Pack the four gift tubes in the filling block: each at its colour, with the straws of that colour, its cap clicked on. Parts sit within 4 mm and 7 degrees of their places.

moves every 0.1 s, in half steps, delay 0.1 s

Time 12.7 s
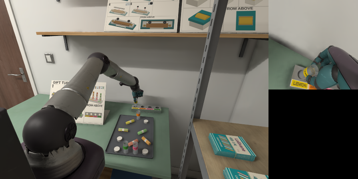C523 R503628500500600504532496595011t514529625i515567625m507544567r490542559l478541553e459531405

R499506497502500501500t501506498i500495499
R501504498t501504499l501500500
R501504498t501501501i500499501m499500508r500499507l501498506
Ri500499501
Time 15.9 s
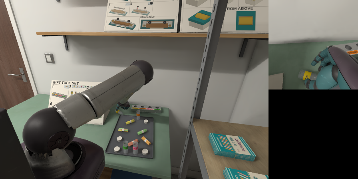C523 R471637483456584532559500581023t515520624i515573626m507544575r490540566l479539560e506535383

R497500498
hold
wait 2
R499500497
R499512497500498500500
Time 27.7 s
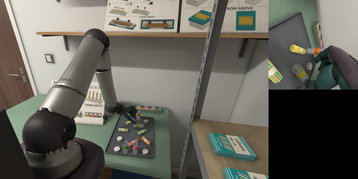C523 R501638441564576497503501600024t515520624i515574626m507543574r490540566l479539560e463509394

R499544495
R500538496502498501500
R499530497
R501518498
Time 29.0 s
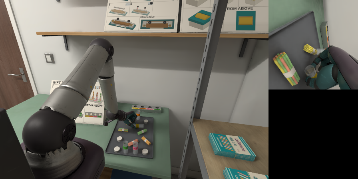C523 R501645441564577499502500600013t515526625i515564626m507543574r490540566l479539560e465516398

Rt500505499i500497499m500500499r500501499l500500499
Rt501506499i501495498m500500497r500500497l500500497
Rt501506499i501494498
Rm500500497r500500497l501500497
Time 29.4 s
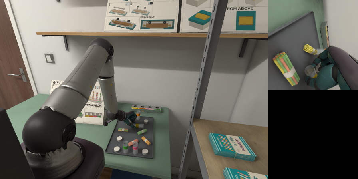C523 R501645441564577499502500600012t515527624i515564625m507544572r490540564l479539557e465516398

Rt500506499m500500497r500500497
Rm500500497r500500497l500500498
Rm500500497r500501498l500501498
hold
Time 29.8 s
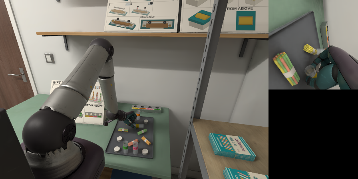C523 R501645441564577499502500600012t515527624i515564625m507544567r490540560l479540554e465516398

hold
R501468498r500501499l500500499
R502432501
R512392514502504513500
R524374531501508526500
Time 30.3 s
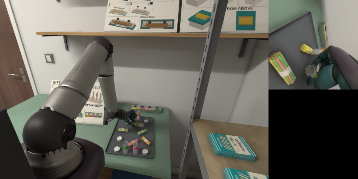C523 R501638441564577499502500600012t515527624i515564625m507544567r490541559l478540553e464508393

R546384556502512543500
R558406577504514556500
R566436589506516564500
R565454593507516565500
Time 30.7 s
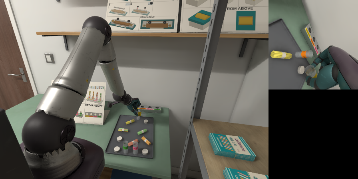C523 R508620453539592496510500599012t515527624i515564625m507544567r490541559l478540553e470497382

R554466593509516566500
R542470593512518566500e561550516
R525472594514518567500e552558522
R510474595515518565500
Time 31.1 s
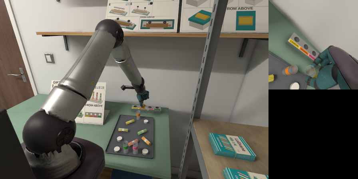C523 R515616467506600498519500598012t515527624i515564625m507544567r490541559l478540553e480504384

R492474595517516564500
R479478593520516563500
R466486592522516565500
R460502590522518565500
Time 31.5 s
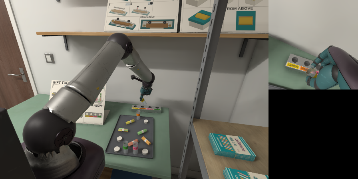C523 R512611484469595509529500596012t515527624i515564625m507544567r490541559l478540553e488516388

R459534583522518560500
R466566568523516556500
R478582540518512544500
R491578518513510529500
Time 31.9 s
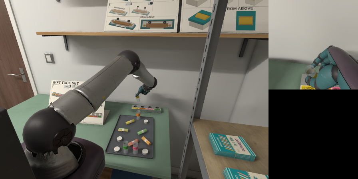C523 R505617498441577524537500593012t515527624i515564625m507544567r490541559l478540553e496535391

R498552503507506516500
R498528499
hold
hold
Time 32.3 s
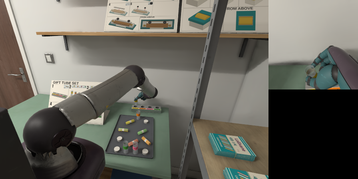C523 R504625500434569529540501592012t515527624i515564625m507544567r490541559l478540553e499543391

hold
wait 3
R497498498
hold
hold
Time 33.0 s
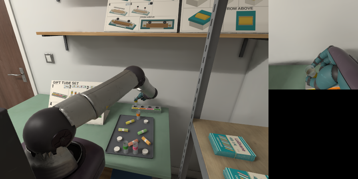C523 R504625500434570529540501592012t515527624i515564625m507544567r490541559l478540553e499543391

hold
hold
R499504497503500507500
R499510497504500512500
R499514497504500512500
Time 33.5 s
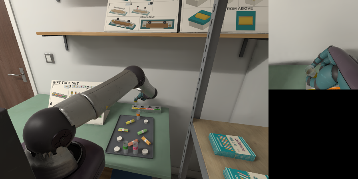C523 R504626500433568529540501592012t515527624i515564625m507544567r490541559l478540553e499545391

R499514497
R499510497
R499510497
R498506499
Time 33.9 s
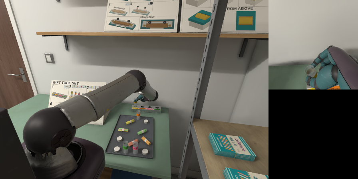C523 R503628500430565530540501592012t515527624i515564625m507544567r490541559l478540553e500548391

R498504499
hold
R499500497
hold
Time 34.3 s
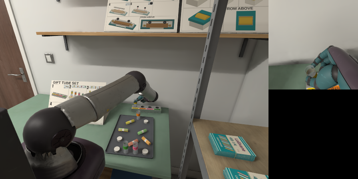C523 R503629500430565530540501592012t515527624i515564625m507544567r490541559l478540553e500549391

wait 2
R499508497
R499518497
R498522499
R498520499
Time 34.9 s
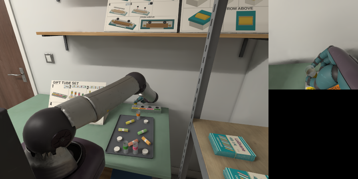C523 R503632500430565530540501592012t515527624i515564625m507544567r490541559l478540553e500551391

hold
R499506497
hold
hold
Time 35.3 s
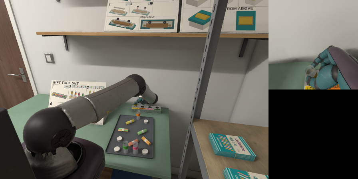C523 R503633500430565530540501592012t515527624i515564625m507544567r490541559l478540553e500553392

hold
Rt500505499i500496499
Rt500502500i500499500
Rt500499500i500501500
Rt500497500i500503500
Rt500495500i500505500
Rt500494500i500507500m500500502r500500502l500499502
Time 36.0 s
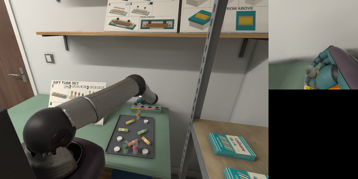C523 R503633500430565530540501592017t515524625i515568625m507544567r490541559l478540553e500553392

Rm500500505r500498503l500499504
Rt500498500m499500506r500498503
Rr500499503l501500504
Ri500501500m500500502l501500502
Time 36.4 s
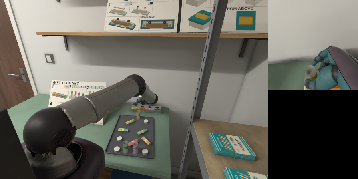C523 R503633500430565530540501592023t514520625i515573625m506543573r490539564l479539558e500553392

Rm500500501r500500502
Rm500500501l500500501
Rr500501501
Rr500501501
R498496499
R498494499
R498488496
R498464496
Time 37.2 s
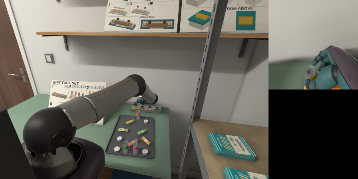C523 R503633500430565530540501592024t514520625i515574625m506543574r490540566l479539560e500552392

R501438491499500497500
R502420469492498481500e490390489
R503422441485496463500e475354483
R502442419478494447500
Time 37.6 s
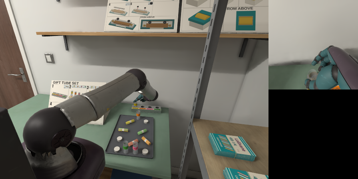C523 R504624498433569528540501592024t514520625i515574625m506543574r490540566l479539560e499536389

R503468410475494441500
R503490410474492435500
R503502410474492435500
R504508409475492433500
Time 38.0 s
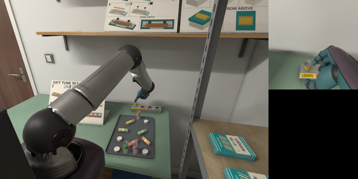C523 R505619483460590516537500593024t515520625i515574625m506543574r490540566l479539560e490515386

R503512406478492435500
R503518413481492446500
R504522428486494461500
R502520454491496476500
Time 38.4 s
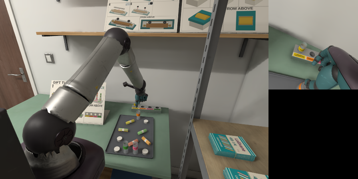C523 R507622467495600502533499595024t515520625i515574625m506543574r490540566l479539560e481505384

R503512476
hold
R499500497500500500500
R499498497
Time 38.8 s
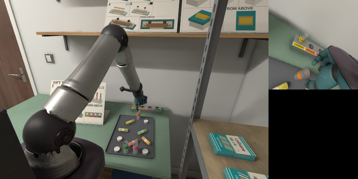C523 R508624464500600500532499595024t515520625i515574625m506543574r490540566l479539560e481504384

hold
hold
R498516499
R497532501
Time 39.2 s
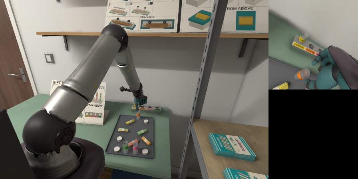C523 R508624464500600501532499595024t515520625i515574625m506543574r490540566l479539560e482504384

R499546502
R500546500499500502500
R498540499
R499530497
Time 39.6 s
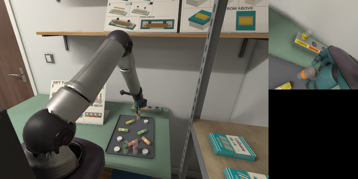C523 R507632464500600500532500595024t515520625i515574625m506543574r490540566l479539560e486510385

R498518499
hold
hold
hold
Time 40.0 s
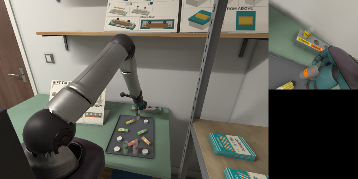C523 R507635464499600500532500595024t515520625i515574625m506543574r490540566l479539560e488512386

hold
hold
hold
R502500497
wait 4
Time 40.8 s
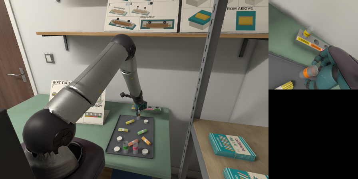C523 R508635464499600500532500595023t515520625i515574625m506543574r490540566l479539560e488512386

Rt501506500i500496500
hold
Rt500505500i500496500
Rt500505500i500496500
Rt500504500i500496500
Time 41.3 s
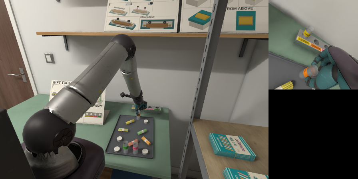C523 R508635464499600500532500595015t515526625i515569625m506543574r490540566l479539560e488512386

Rt500505500i500496500
Rt500502500i500498500
Rt500504499i500496499l500500499
Rt500505498i500494498m500500497r500500497l500500497
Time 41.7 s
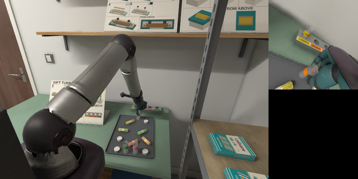C523 R508635464499600500532500595012t515529625i515568626m506543574r490540566l479539559e488512386

Rt500506498i500493498
Ri501494499m500500497r500500497l501500497
Rm500500497r500500497l501501498
Rt500506499m500500497l501501498
